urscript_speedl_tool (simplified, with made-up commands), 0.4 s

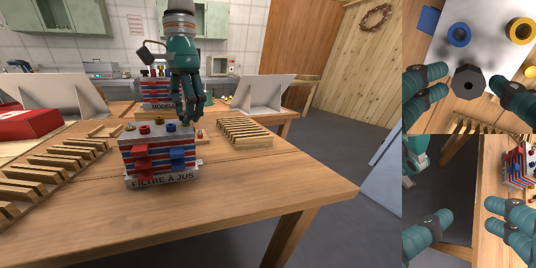R 285 -27 -29, -69 68 25, -28 -57 77, 30, tips 0 -24 145, 12 23 147, -12 23 146. L -38 99 308, 1 100 0, -56 0 83, 39, tips 0 28 145, 12 -28 147, -12 -28 147. Base. Head 28 27. Camera 253, 0 45 89, 100 0 0

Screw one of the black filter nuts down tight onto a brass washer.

right: speedl(in_tool([0.000, 0.000, 0.000, 0.00, 0.00, 0.00]), a=5)
right: rq_move(194)
right: set_thumb([0.000, 0.000, 0.000])
right: set_index([0.000, 0.000, 0.000])
right: set_middle([0.000, 0.000, 0.000])
left: speedl(in_tool([0.003, 0.001, 0.004, 0.01, 0.01, -1.57]), a=5)
left: rq_move(199)
left: set_thumb([0.000, -0.013, 0.000])
left: set_index([0.000, 0.016, 0.000])
left: set_middle([0.000, 0.016, 0.000])
set_base([0.000, 0.000, 0.000])
set_head([0.00, 0.00])
